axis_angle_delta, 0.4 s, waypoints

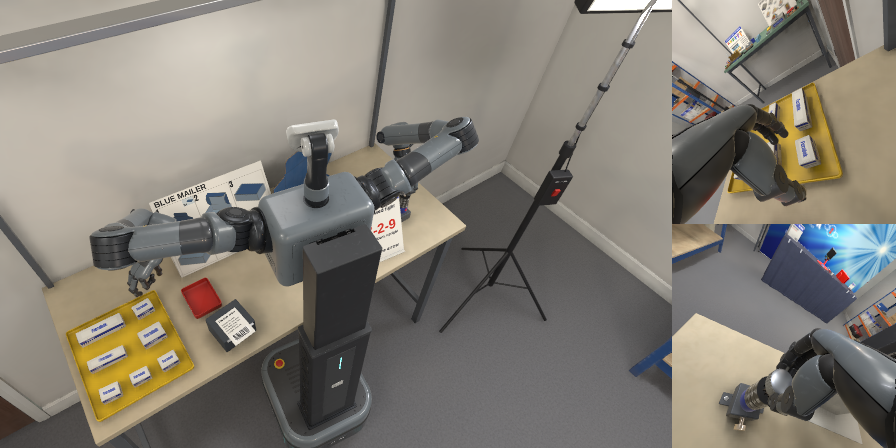R 275 -501 1033, 1 -1 -100, -99 12 -1, 31, tips 17 21 123, 26 69 125, 6 68 124, -13 42 57. L 279 490 996, 0 0 -100, 48 -88 0, 71, tips 17 -3 124, 27 -90 125, 6 -90 125, -13 -40 67. Base. Camera -695 363 2290, 56 -32 -76, -44 -89 5

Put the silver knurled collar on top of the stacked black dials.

right position: 0.0 0.0 -1.4; gripper: 1.6; thumb: 0.2 1.8 -0.4; index: -0.1 -1.0 -0.3; middle: 0.0 -0.9 -0.3; ring: 0.0 0.0 0.0
left position: 0.0 0.0 0.0; gripper: 7.1; thumb: 0.0 -0.1 0.0; index: 0.0 0.0 0.0; middle: 0.0 0.0 0.0; ring: 0.0 0.0 0.0
base: 0.0 0.0 0.0
